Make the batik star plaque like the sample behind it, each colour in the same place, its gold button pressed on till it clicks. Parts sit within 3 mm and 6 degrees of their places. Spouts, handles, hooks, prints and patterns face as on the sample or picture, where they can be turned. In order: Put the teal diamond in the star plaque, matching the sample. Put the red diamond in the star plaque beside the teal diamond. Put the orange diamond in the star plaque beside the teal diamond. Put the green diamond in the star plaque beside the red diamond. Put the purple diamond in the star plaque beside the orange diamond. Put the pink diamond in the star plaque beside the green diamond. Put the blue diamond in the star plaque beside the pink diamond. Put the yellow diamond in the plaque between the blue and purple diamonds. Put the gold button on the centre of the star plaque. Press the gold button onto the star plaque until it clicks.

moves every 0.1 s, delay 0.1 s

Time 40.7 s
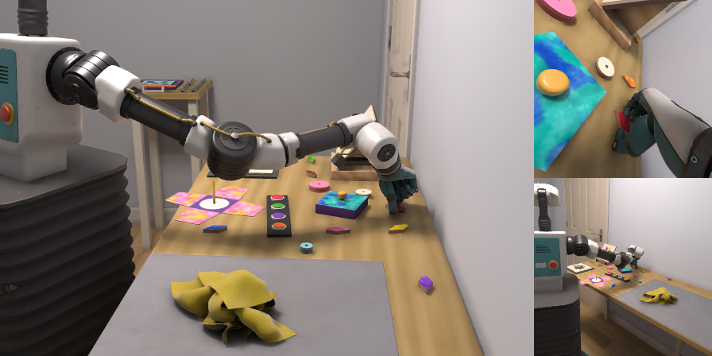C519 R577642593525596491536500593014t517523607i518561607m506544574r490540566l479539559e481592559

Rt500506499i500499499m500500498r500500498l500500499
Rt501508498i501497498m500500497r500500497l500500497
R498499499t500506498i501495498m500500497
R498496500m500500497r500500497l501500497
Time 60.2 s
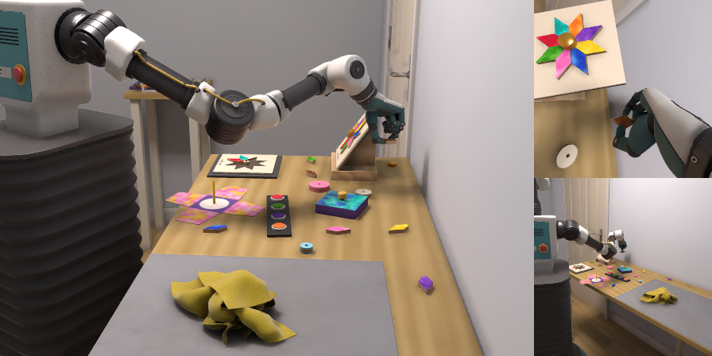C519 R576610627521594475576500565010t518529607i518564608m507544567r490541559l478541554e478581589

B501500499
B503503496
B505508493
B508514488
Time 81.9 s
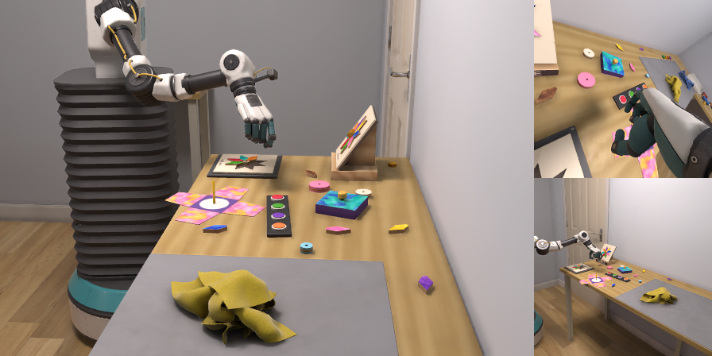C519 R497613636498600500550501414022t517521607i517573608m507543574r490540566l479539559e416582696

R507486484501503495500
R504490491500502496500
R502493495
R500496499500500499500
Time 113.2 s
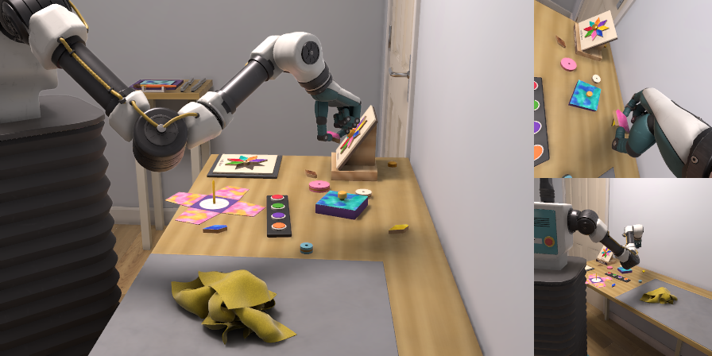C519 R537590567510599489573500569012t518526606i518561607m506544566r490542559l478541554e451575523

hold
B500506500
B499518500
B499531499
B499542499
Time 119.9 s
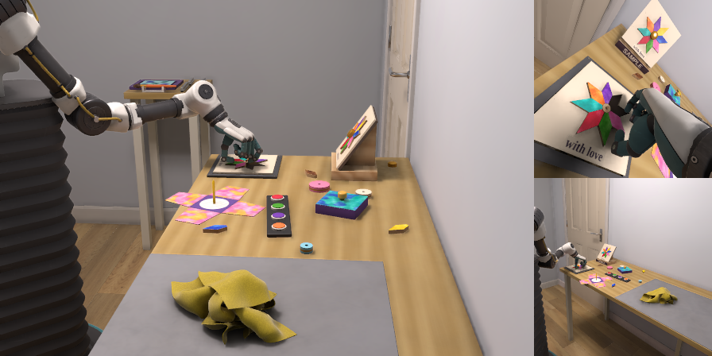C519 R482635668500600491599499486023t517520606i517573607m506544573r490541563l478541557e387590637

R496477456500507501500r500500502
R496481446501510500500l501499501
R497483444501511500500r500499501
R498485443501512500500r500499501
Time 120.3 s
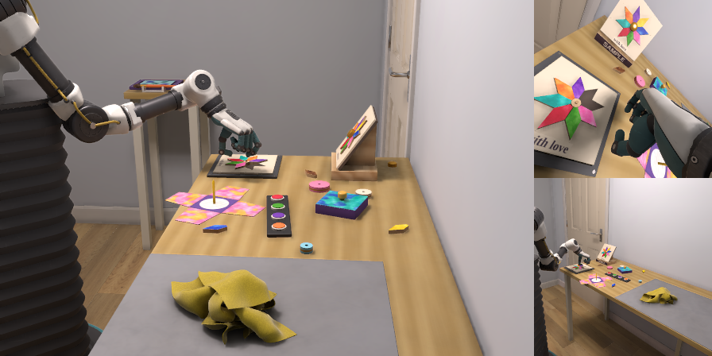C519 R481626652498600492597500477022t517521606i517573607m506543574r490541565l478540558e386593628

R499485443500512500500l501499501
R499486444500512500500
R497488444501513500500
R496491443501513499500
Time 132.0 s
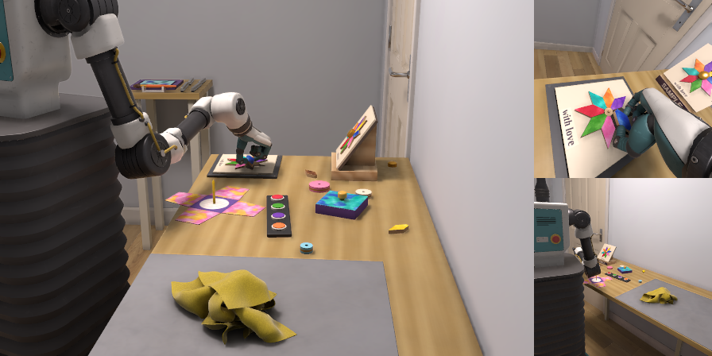C519 R488636670487598517580500560011t517529607i518564608m507545563r490542556l478542551e431601581

R498504500499502498500
R499504501
R499502500
R499501499
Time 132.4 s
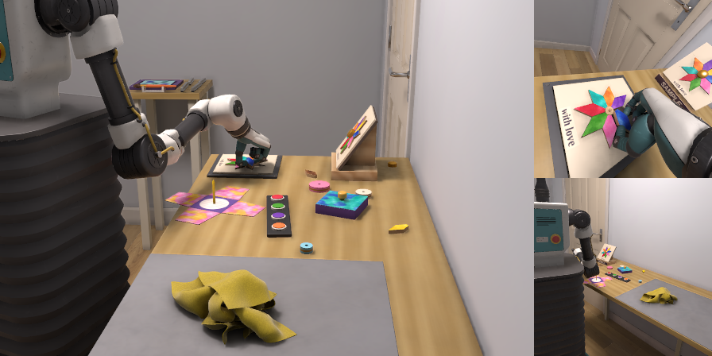C519 R488638670490598516581499559011t517529607i518564608m507545563r490542556l478542551e429602582

R499500498
R500500497499499500500
hold
hold
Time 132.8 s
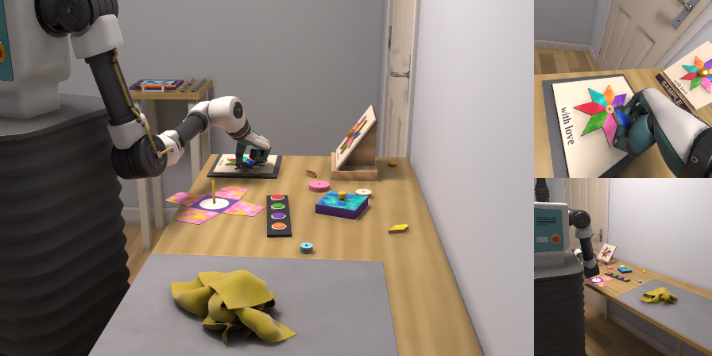C519 R488639669490598516581499559011t517529607i518564608m507545563r490542556l478542551e429602581

hold
R498500500499499498500t500502499i501496499
R498500500498498497500t500500499i500499500
R498500500498498498500t500498500i500502500
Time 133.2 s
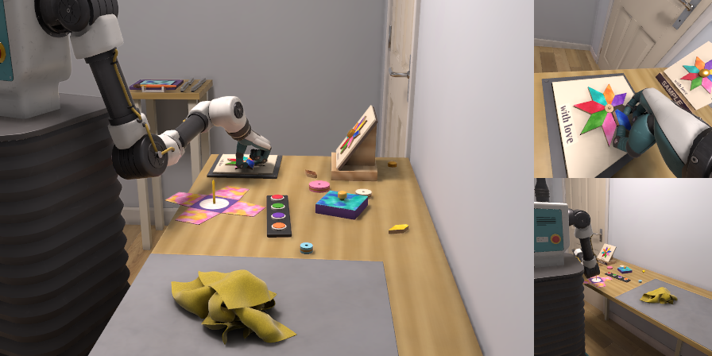C519 R488639669490598515580499560011t517529607i518564608m507545563r490542556l478542551e429602581

Rt499495501i499504499
R499498500t499491502i499508499m500499503r500499502l500499501
R499496500t499491502i499507500m500499506r500497503l501497503
R499493500t500493500r500499506l500499504
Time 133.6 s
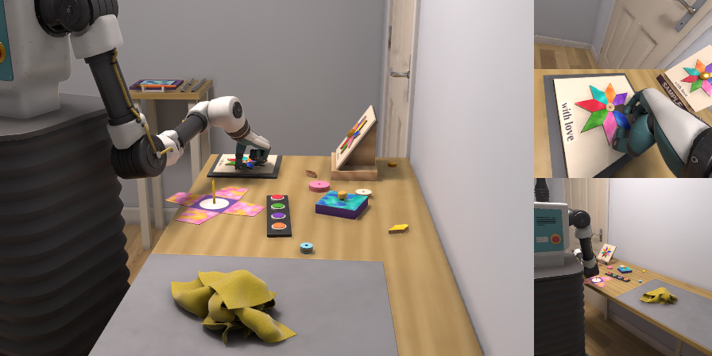C519 R488639669491599513579499561017t516524607i517569607m507544563r490542556l478542551e428602582

R500489500t500496498i500501500m500500506r500499504l500499503
R503483496500502500500t500502499m500500506r500500503l501499506
R507478490500504500500t500503499r500500502
R517477478500508500500t500503500r500500502
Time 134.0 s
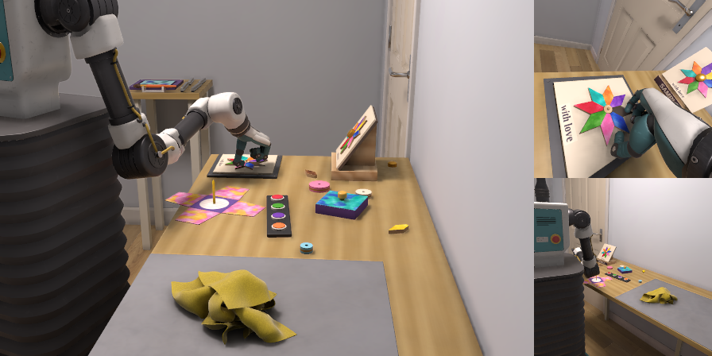C519 R489635668491599513580499560025t516518606i517573608m507543571r490540562l478540556e429601581

R526477466500512500500r500500502
R533481459499514500500r500500502
R535485458499516500500m500500501r500500502
R537489458499517500500
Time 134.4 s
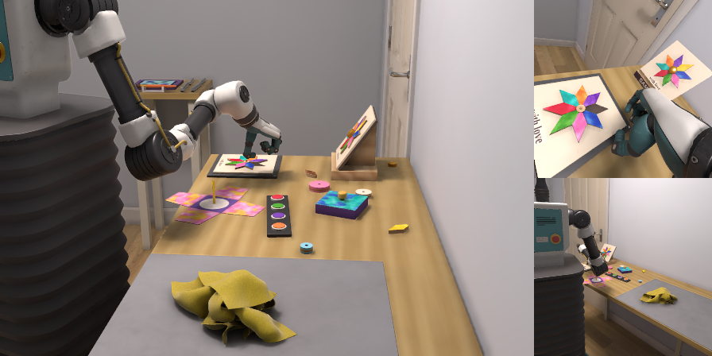C519 R498627657493599514587499549022t516521606i517573608m507543574r490540564l479539559e440597570

R537491459499517500500
R538492460499517500500
R538493461499517500500
R540494461499518499500
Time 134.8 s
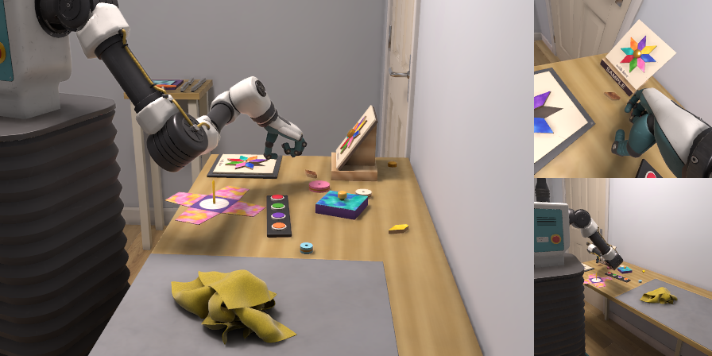C519 R515624638496599514597500524022t516521606i517573608m507543575r490540566l479539559e459579551

R540494461498518499500
R540495461498518500500
R540496461498518500500
R539497460499518500500
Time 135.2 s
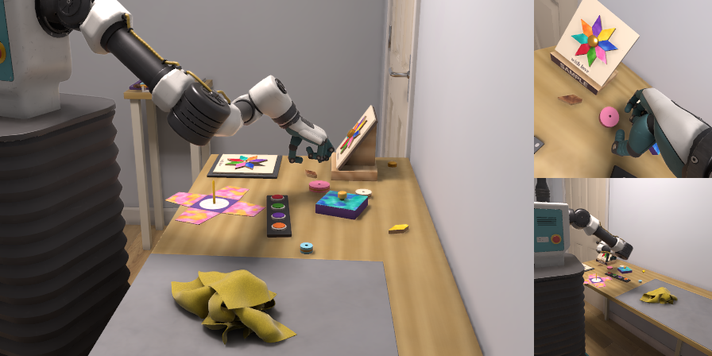C519 R532622622500599512600500500022t516521606i517573608m507543575r490540566l479539559e470562544

R538498460499517500500
R538498459499517500500
R537498458499517499500
R535498456499517499500
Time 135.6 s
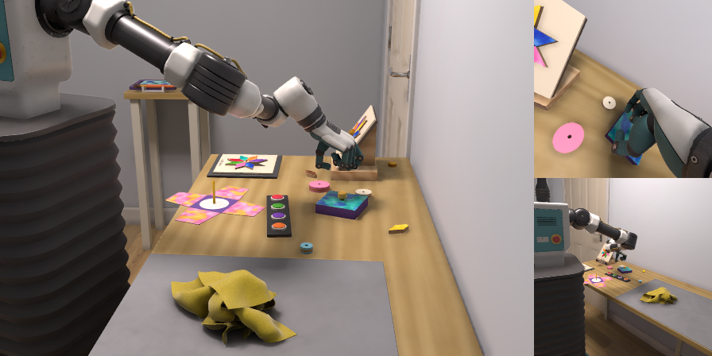C519 R545622608502599511598500480022t516521606i517573608m506543575r490540566l479539559e475552543

R532500455500516499500
R531501453501515499500
R529502451501515499500
R525504450501514499500
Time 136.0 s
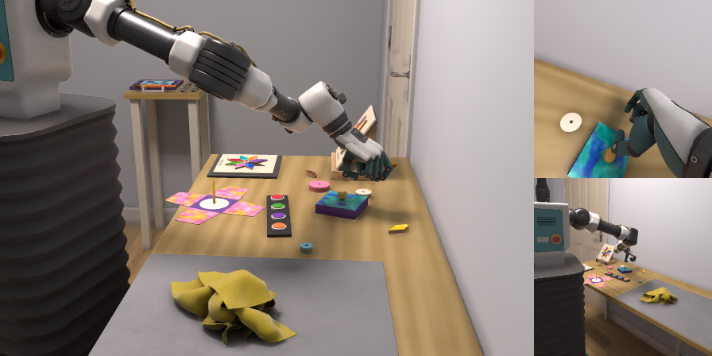C519 R559623591505599511591500458022t516521606i517573608m507543575r490540566l479539559e477546543

R521506450502513499500
R517509455502510498500
R512510462501508498500
R507512473501506498500
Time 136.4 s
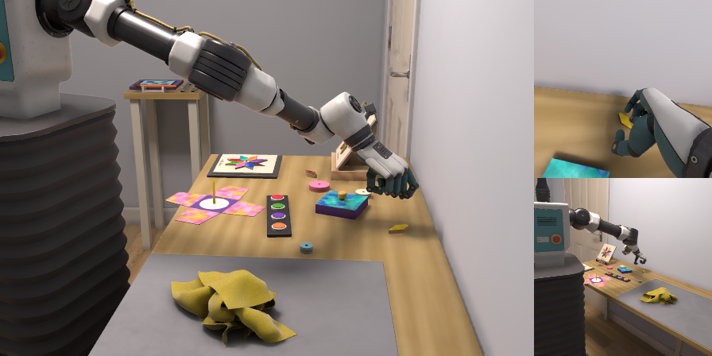C519 R569626571508599513582500443022t516521606i517573608m506543575r490540566l479539559e477548543

R503511482
R500509492500502499500
R499505497
R498501500
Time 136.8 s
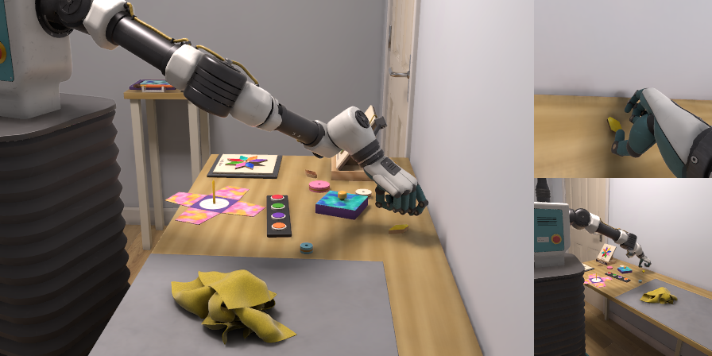C519 R572632563510599513579500438022t516521606i517573608m507543575r490540566l479539559e474557545

hold
hold
hold
hold
R497497501
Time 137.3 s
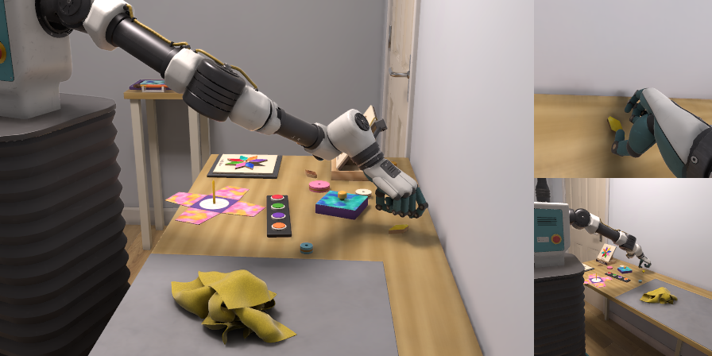C519 R572632563511599513579500438022t516521606i517573608m506543575r490540566l479539559e474557545

hold
hold
R498497500
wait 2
R498510499501499500500
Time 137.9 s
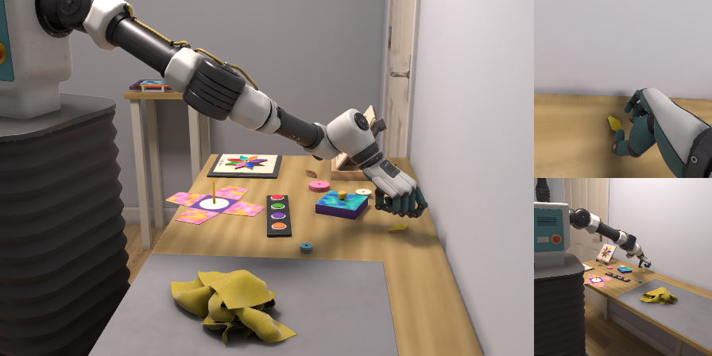C519 R572632563511599513579500438022t516521606i517573608m506543575r490540566l479539559e474556545

R498522499
R498526499
R498517501
R498508501
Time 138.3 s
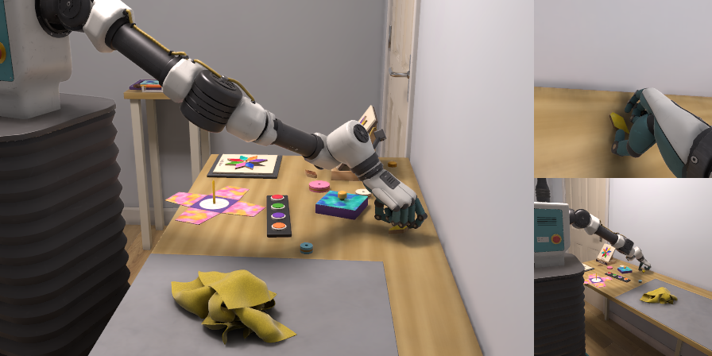C519 R572640563510598514579501439022t516521606i517573608m506543575r490540566l479539559e472566551

R498503501
R498500500
hold
hold
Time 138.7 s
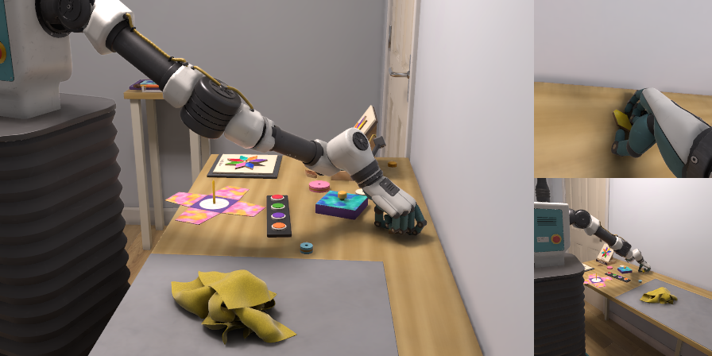C519 R572642563511598514579500439022t516521606i517573607m506543575r490540566l479539559e471567553

Rt501505500i501495500
hold
Ri500495500
Ri500495500
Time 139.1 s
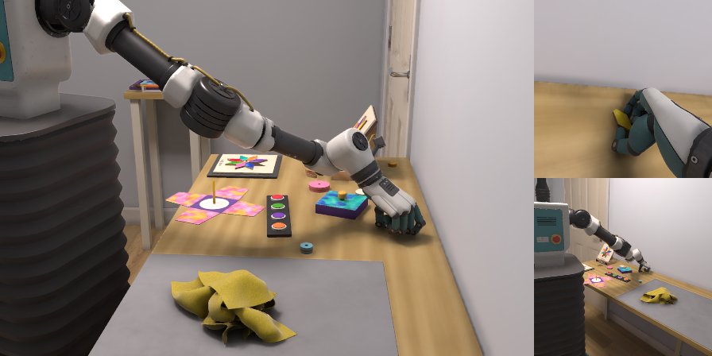C519 R572642563510598514579500439016t517525606i518568607m506543575r490540566l479539559e471567553

Ri500495500
Rt500502500i501495500
Rt500503500i501495500
Rt499500500i500499500
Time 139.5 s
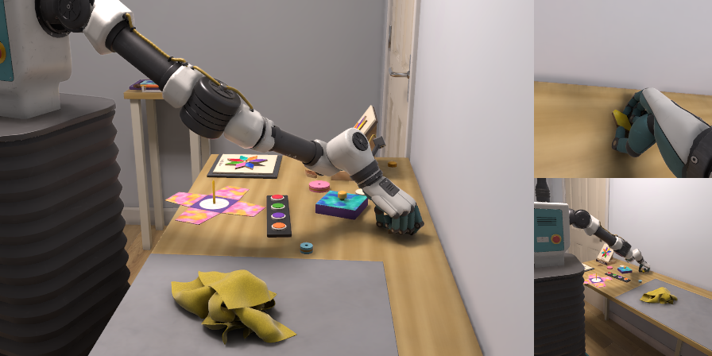C519 R572642563511598514579500439012t518526606i518563608m507543575r490540566l479539559e471567553

Rt500502499i500498499m500500499r500501499l500500499
Rt500505498i501496497m500500497r500500497l500500498
R498497500i501495497l501500497
R498493500t500506499i501494498m500500497r500500497
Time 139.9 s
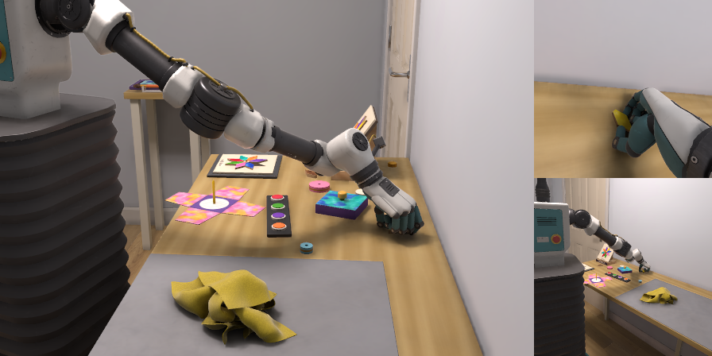C519 R572642563511598514579500439011t518528606i518563607m507544573r490540564l479539558e471567553

R499488501t500504499m500500497r500500497l501501497
R500479504500498499500t500501499i501495499m500500497r500500497
R501473508500495500500i501496498m500500497r500500497l500500498
R503468517500488500500m500500497r500501498l500501499
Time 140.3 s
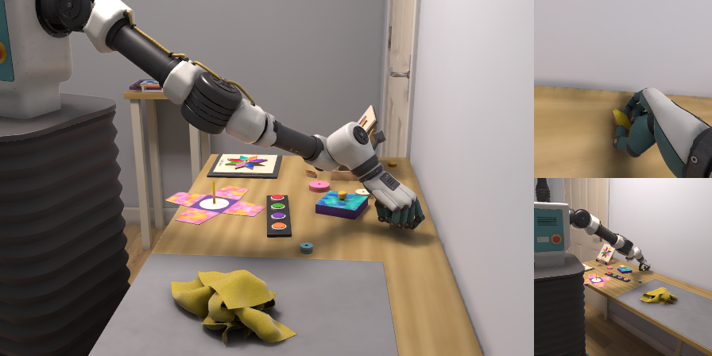C519 R572638563511598514580500440010t518528606i518564608m507544569r490540560l479540555e472564549

R505467526500483500500i500496498
R504469532500480500500r499502500l500501500
R503474534500480500500
R500479534500480500500
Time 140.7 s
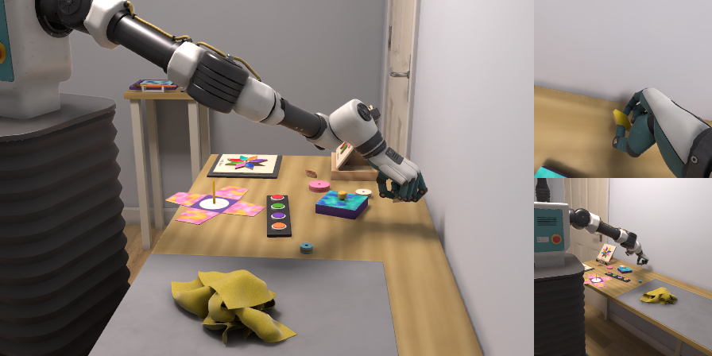C519 R574626574507598516592500460010t518528606i518564608m507544567r490541559l479541554e476553545

R498481534500480500500
R494483535499480500500
R491485535500480500500
R487487536500480500500
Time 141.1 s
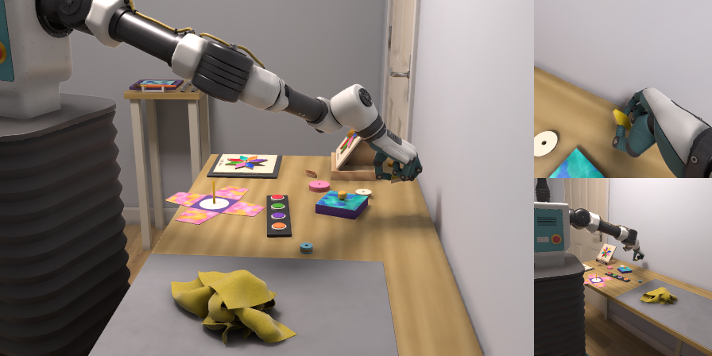C519 R574620587503599516599500486010t518528606i518564608m507544567r490542560l479541554e478548545

R483489537500479500500
R478491538499480500500
R474493540500480500500
R469495540500480500500
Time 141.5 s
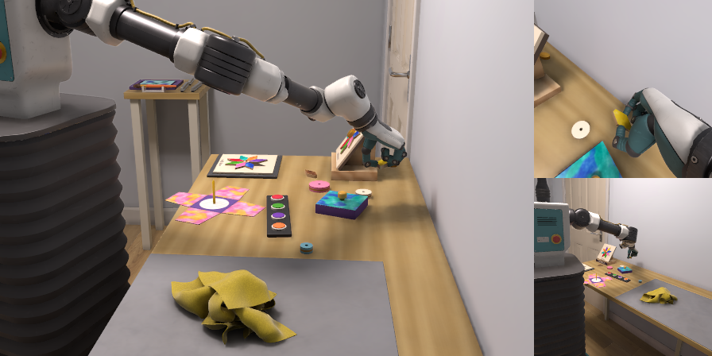C519 R567617602498599516599500514010t518528606i518564608m507544566r490542560l479541554e479545546

R466497540500480500500
R463499540500480500500
R462500541500480500500
R460502540500480500500
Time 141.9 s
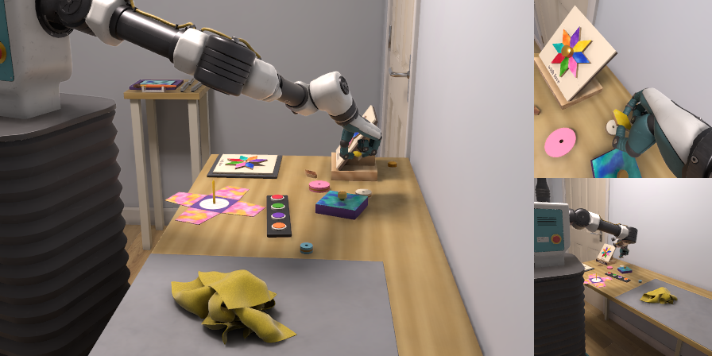C519 R554617618494599514591500540010t518528606i518564608m507544566r490542560l479541554e479545546

R459503540500479500500
R459504539500479500500
R459504539500480500500
R459506538500480500500
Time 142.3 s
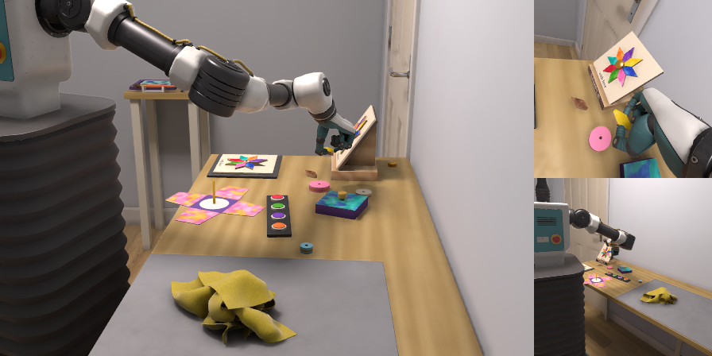C519 R539619634490599512577500564010t518528606i518564608m507544566r490542560l479541554e476556548

R460507537500480501500
R461507536500480501500
R462507535500480501500
R462508535501479500500
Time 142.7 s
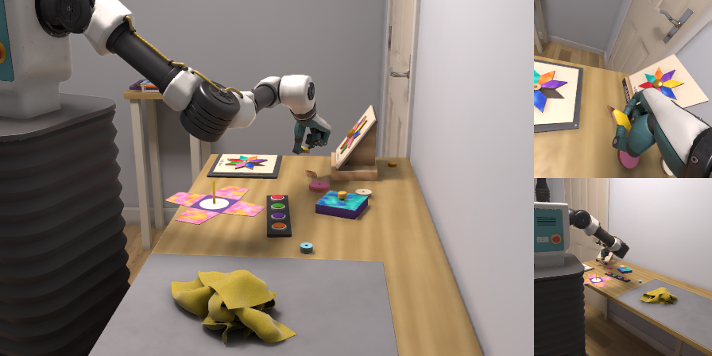C519 R523622648487599509557500582010t518528606i518564608m507544566r490542560l479541554e471570556

R463510534501479500500
R463512533500480501500
R464513532500480501500
R468514529500482501500
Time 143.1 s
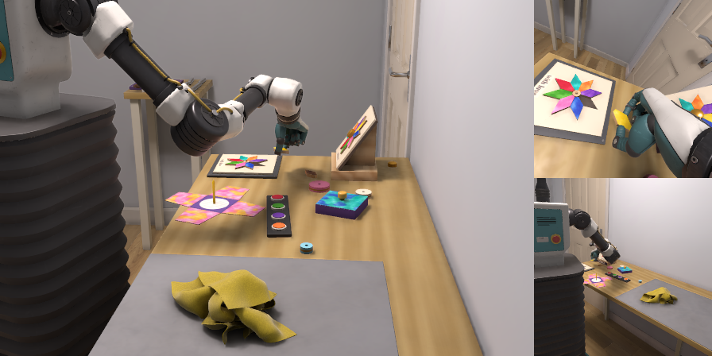C519 R509626662484599505532500595010t518528606i518564608m507544566r490542560l479541554e464582569

R473515524500485500500
R480515517500489500500
R486514511500493500500
R493510505500496500500
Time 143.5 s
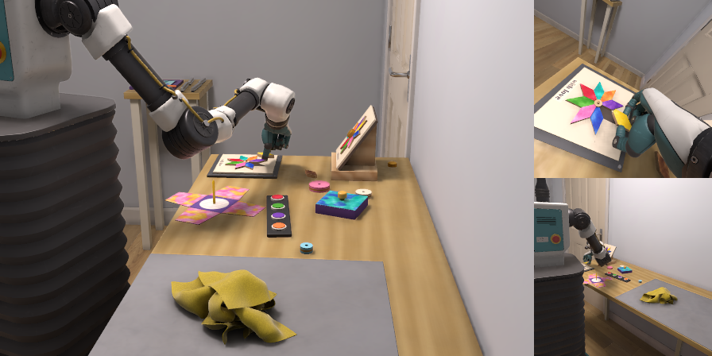C519 R499634671483598502512500599010t518528606i518564608m507544566r490542560l479541554e456589583

R497506501
hold
hold
R499498500
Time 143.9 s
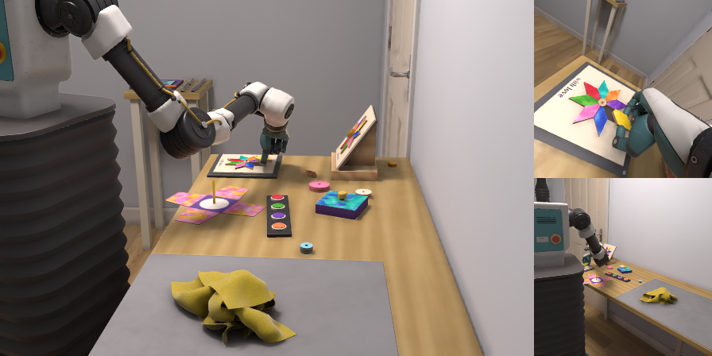C519 R498636671483598501510500599010t518528606i518564608m507544566r490542560l479541554e455589584

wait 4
R499499499
hold
R500499500
hold
R499498500
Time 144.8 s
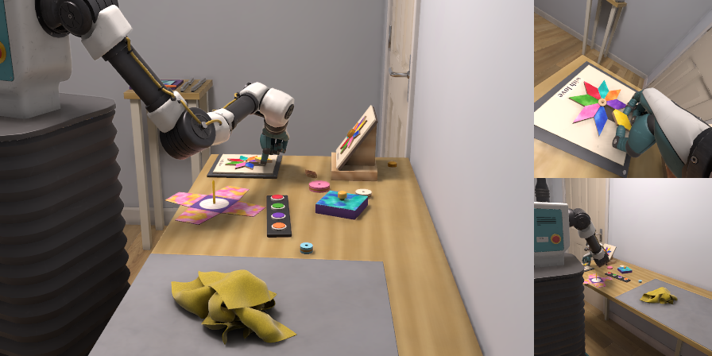C519 R498636671483598501510500599010t518528606i518564608m507544566r490542560l479541554e455589584

hold
R499501499501500500500
R500504500501499500500
R500506500501499501500
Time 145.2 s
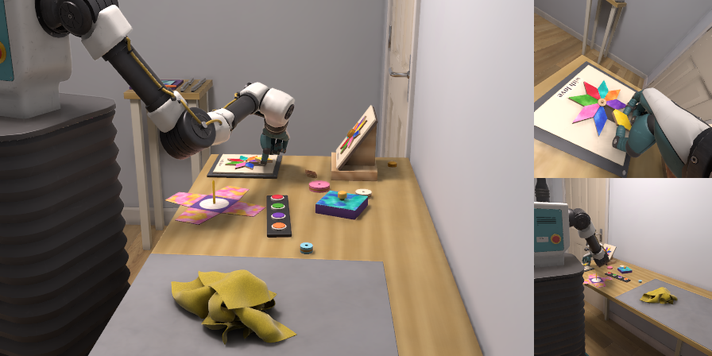C519 R498636671483598502510500599010t518528606i518564608m507544566r490542560l479541554e455589584

R500505501
R499503500
R499502500
hold
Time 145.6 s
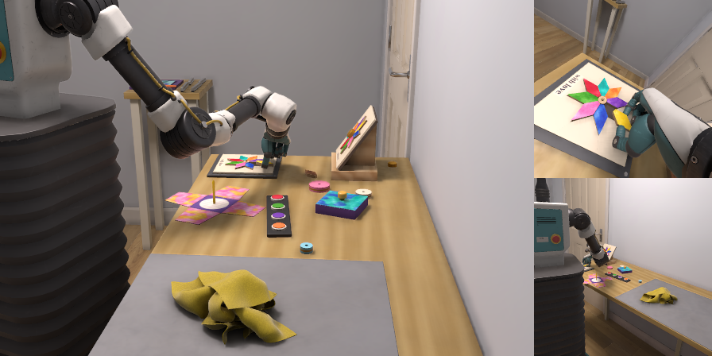C519 R499639671481598503510499600010t518528606i518564608m507544566r490542560l479541554e455589585

hold
Rt499501500
hold
hold
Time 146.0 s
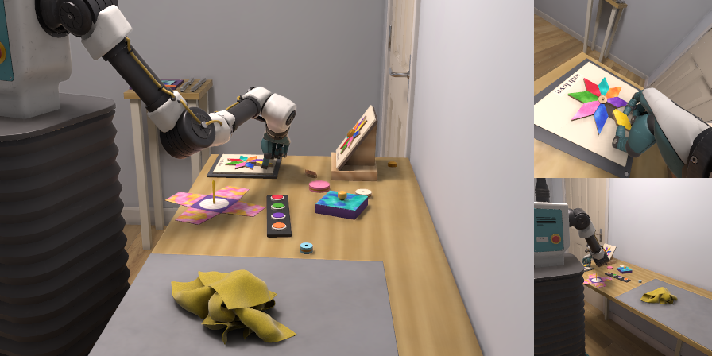C519 R499639671482598503510499600010t518528606i518564608m507544566r490542560l479541554e455589585

Ri500498499
Rt500500499i500499500
Rt500498500i500502500
Rt500495502i500504500
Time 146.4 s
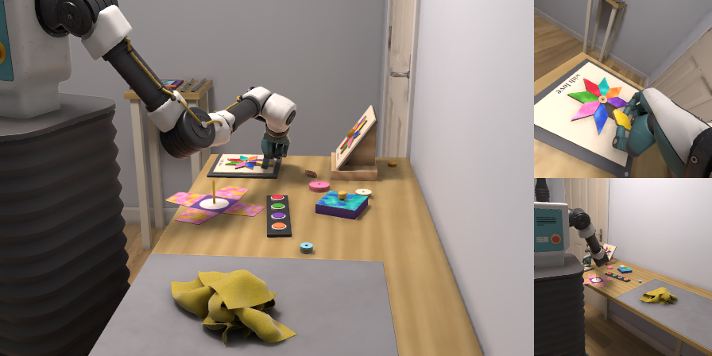C519 R499639671482598503510499600011t518528606i518564608m507544566r490542560l479541554e455589585

Rt499492502i499509500m500500502r500499502l500499501
Rt499491502i499509500m500500505r500498503l500498503
Rt498491501i499505500m500500506r500499505
Rt498494500i500501500m500500505l501499503
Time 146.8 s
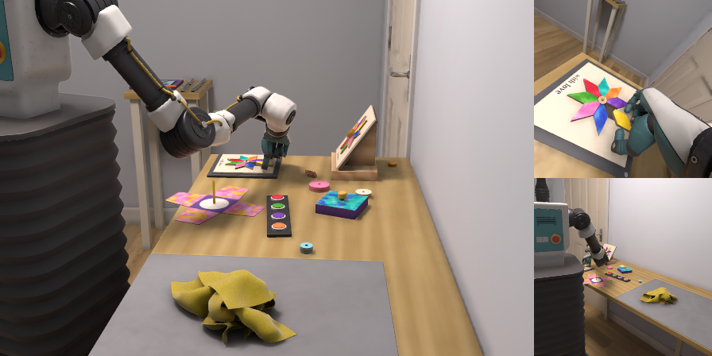C519 R499639672482598503510499600022t517521607i517573608m507543570r490540562l478539556e455589586

Rt498496499i500499500r500500502
Rr500500502
R500500498t500498500m500500501l500500501
R503498497500502499500
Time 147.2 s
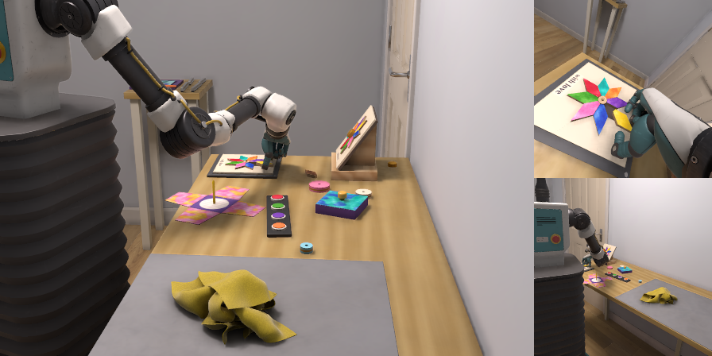C519 R499639671482598503510499600025t516518606i517573608m507543574r490540566l479539558e455589585

R509498491500505499500t501499500l500501501
R516497485500510499500
R517497480500513500500t501501499
R512497480500514500500t500503500
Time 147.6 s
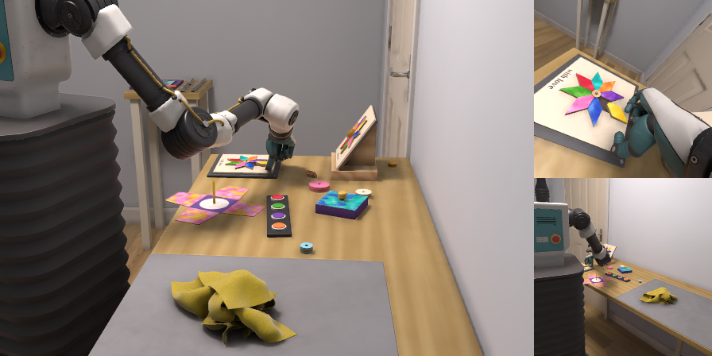C519 R503639668483598504519499598026t517517606i517573608m507543574r490540566l479539559e457589582

R504498482500512499500t500504500
R497499485499508499500t499503500
R493500490
R493499497500501500500
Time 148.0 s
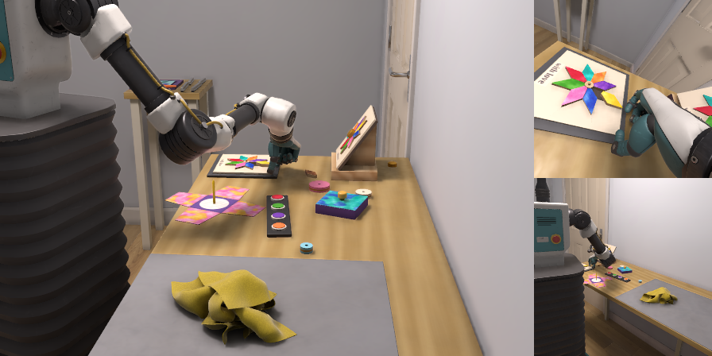C519 R505639661484599505532500595022t517521606i517573608m507543574r490540566l479539559e457588573

R493499502
R492499505
R490499505
R490498505
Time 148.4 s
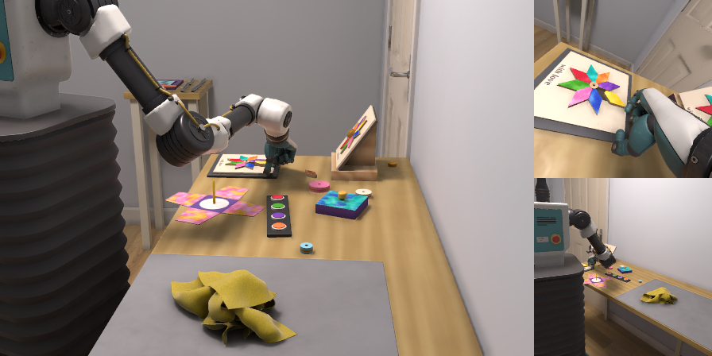C519 R502639661484599506533500595022t516521606i517573608m507543574r490540566l479539559e456589571

R490498504
R491499504
R492499503
R494499503
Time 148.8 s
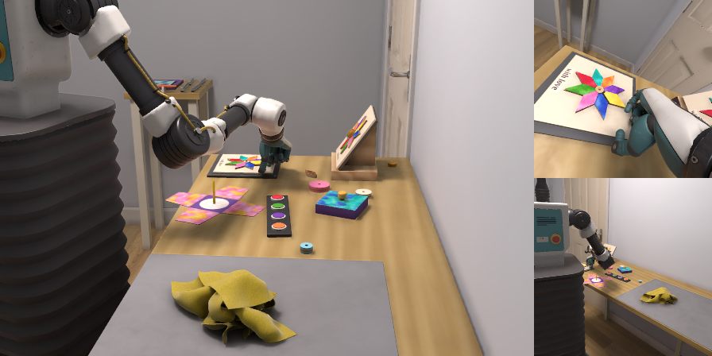C519 R499639663484599506532500595022t516521606i517573608m507543574r490540566l479539559e453590572

hold
R498498501
R499498500
R501498499
hold
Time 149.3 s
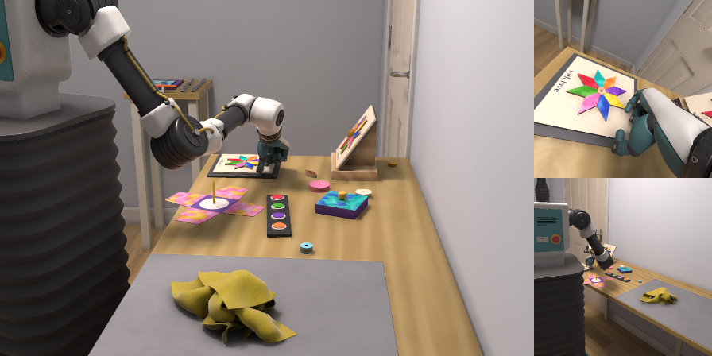C519 R498639663484599506532500595022t516521606i517573608m507543574r490540566l479539559e452591572

R501498499
hold
hold
hold
R499494500
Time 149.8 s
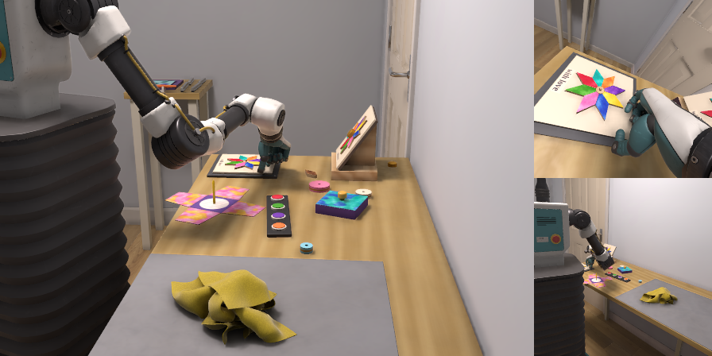C519 R499639663484599506532500595022t516521606i517573608m507543574r490540566l479539559e453591572

R499488499
R499480499499502499500
R498476499499504497500
R495477500497508494500
